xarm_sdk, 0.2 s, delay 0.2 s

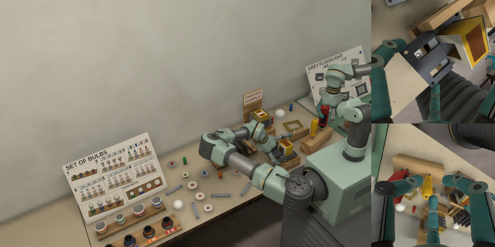R 391 -279 246, 0 0 -100, 1 100 0, 38, tips 0 -27 146, 23 13 146, -23 14 146. L 451 -22 98, 0 -50 -87, 0 -87 50, 137, tips 0 112 126, 53 -24 148, -53 -24 148. Base. Camera -520 794 1344, 72 -28 -63, -44 -89 -12
right.set_servo_cartesian([391.1, -279.2, 245.6, 179.9, -0.2, 179.7])
right.set_gripper_position(224)
right.move_thumb(0.0, -27.2, 146.4)
right.move_index(22.6, 13.0, 146.2)
right.move_middle(-23.3, 13.5, 146.3)
left.set_servo_cartesian([451.3, -22.3, 97.8, 150.2, 0.2, -0.1])
left.set_gripper_position(817)
left.move_thumb(0.0, 111.9, 126.2)
left.move_index(53.2, -24.3, 148.1)
left.move_middle(-53.1, -24.4, 147.7)
base.move(0.0, 0.0, 0.0)

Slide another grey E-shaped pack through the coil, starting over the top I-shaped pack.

right.set_servo_cartesian([391.0, -279.5, 245.6, 179.8, -0.2, 179.7])
right.set_gripper_position(223)
right.move_thumb(0.0, -26.8, 146.3)
right.move_index(23.1, 13.4, 146.2)
right.move_middle(-23.4, 13.5, 146.3)
left.set_servo_cartesian([450.6, -35.4, 97.9, 150.1, 0.8, -0.1])
left.set_gripper_position(727)
left.move_thumb(0.0, 111.8, 126.2)
left.move_index(32.0, -20.7, 147.5)
left.move_middle(-31.7, -20.9, 147.1)
base.move(0.0, 0.1, 0.0)
